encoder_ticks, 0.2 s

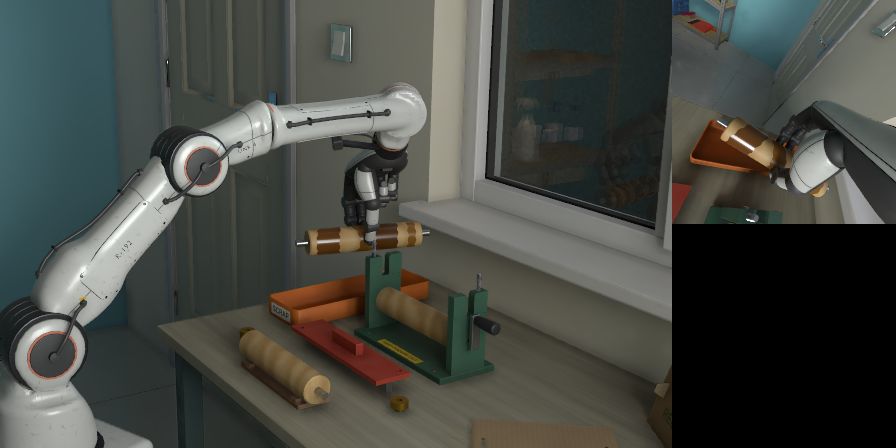R joints 21 39 50 7 96 -106, 748 -121 935, 1 0 -100, 61 79 0, 42, tips 22 35 176, 33 98 178, 9 98 178, -15 61 80, -31 59 72. Torso joints 312. Base. Camera -836 -1188 1485, 78 56 -27, 58 -81 1
2287,2495,2614,2122,3145,847,42,22,35,176,33,98,178,9,98,178,-15,61,80,-31,59,72,312,0,0,2048

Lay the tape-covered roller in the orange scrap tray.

2265,2564,2542,2103,3214,762,27,25,71,165,32,80,173,8,79,171,-15,60,80,-30,59,73,312,0,0,2048
